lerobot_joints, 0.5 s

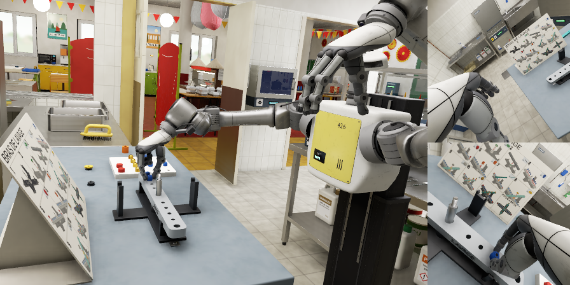R joints 69 46 -59 103 49 -79 63, 732 -126 73, 0 0 -100, 99 11 0, 4, tips 16 35 134, 19 63 136, 7 49 68, -11 47 60. L joints 66 87 -14 111 91 -104 40, 540 439 385, 0 0 -100, -100 0 0, 104, tips 9 10 133, 25 -112 135, 7 -113 135, -11 -113 131. Torso joints 643. Base. Camera 964 911 440, -39 -89 -23, -92 38 9
{"right_j1.pos": 68.7, "right_j2.pos": 46.2, "right_j3.pos": -59.1, "right_j4.pos": 103.2, "right_j5.pos": 49.3, "right_j6.pos": -79.4, "right_j7.pos": 63.0, "right_grip.pos": 4, "right_thumb_x.pos": 16.0, "right_thumb_y.pos": 35.1, "right_thumb_z.pos": 134.0, "right_index_x.pos": 19.3, "right_index_y.pos": 62.9, "right_index_z.pos": 135.5, "right_middle_x.pos": 7.2, "right_middle_y.pos": 48.6, "right_middle_z.pos": 67.5, "right_ring_x.pos": -10.7, "right_ring_y.pos": 46.9, "right_ring_z.pos": 60.2, "left_j1.pos": 66.0, "left_j2.pos": 87.2, "left_j3.pos": -13.7, "left_j4.pos": 110.6, "left_j5.pos": 90.7, "left_j6.pos": -103.9, "left_j7.pos": 40.0, "left_grip.pos": 100, "left_thumb_x.pos": 8.8, "left_thumb_y.pos": 9.9, "left_thumb_z.pos": 133.1, "left_index_x.pos": 24.9, "left_index_y.pos": -112.5, "left_index_z.pos": 134.8, "left_middle_x.pos": 6.5, "left_middle_y.pos": -112.6, "left_middle_z.pos": 135.3, "left_ring_x.pos": -11.3, "left_ring_y.pos": -113.2, "left_ring_z.pos": 131.3, "t1.pos": 643.5, "forward.pos": 0.0, "left.pos": 0.0, "turn_left.pos": 0.0}

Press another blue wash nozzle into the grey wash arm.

{"right_j1.pos": 68.7, "right_j2.pos": 46.3, "right_j3.pos": -59.0, "right_j4.pos": 103.4, "right_j5.pos": 49.2, "right_j6.pos": -79.5, "right_j7.pos": 63.0, "right_grip.pos": 6, "right_thumb_x.pos": 15.9, "right_thumb_y.pos": 33.3, "right_thumb_z.pos": 134.1, "right_index_x.pos": 18.7, "right_index_y.pos": 65.1, "right_index_z.pos": 136.2, "right_middle_x.pos": 7.1, "right_middle_y.pos": 48.1, "right_middle_z.pos": 67.9, "right_ring_x.pos": -10.7, "right_ring_y.pos": 46.2, "right_ring_z.pos": 60.5, "left_j1.pos": 66.0, "left_j2.pos": 87.3, "left_j3.pos": -13.6, "left_j4.pos": 110.7, "left_j5.pos": 90.9, "left_j6.pos": -103.9, "left_j7.pos": 40.0, "left_grip.pos": 100, "left_thumb_x.pos": 8.8, "left_thumb_y.pos": 9.9, "left_thumb_z.pos": 133.1, "left_index_x.pos": 24.9, "left_index_y.pos": -112.5, "left_index_z.pos": 134.8, "left_middle_x.pos": 6.5, "left_middle_y.pos": -112.6, "left_middle_z.pos": 135.3, "left_ring_x.pos": -11.3, "left_ring_y.pos": -113.2, "left_ring_z.pos": 131.3, "t1.pos": 643.7, "forward.pos": 0.0, "left.pos": -0.1, "turn_left.pos": 0.0}
